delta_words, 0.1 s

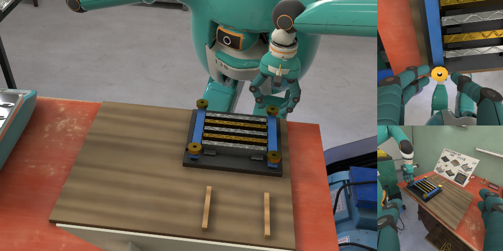R -127 407 1120, 42 32 -85, -83 -23 -50, 126, tips 0 -75 146, 12 74 147, -12 74 147. L 226 652 889, 1 100 1, -96 0 28, 35, tips 0 26 145, 12 -26 147, -12 -26 147. Base. Camera 725, 2 63 78, 100 -3 0

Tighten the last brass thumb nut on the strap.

R right 0 L right 0 ccw 28 close 1t500500500i500500500m500500500 B500500500
